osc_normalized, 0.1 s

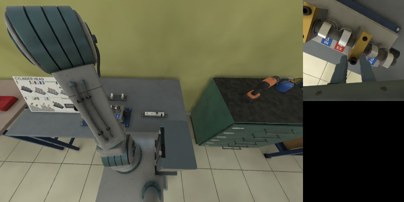R 250 -279 192, -1 0 -100, -86 -51 0, 22. Base. Head -89 54. Camera -75 77 766, 1 -58 -81, -100 -2 0

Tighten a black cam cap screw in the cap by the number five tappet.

[0.000, 0.000, 0.000, 0.003, -0.006, 0.004, 0.61, 0.000, 0.000, 0.000, 0.000, 0.000]
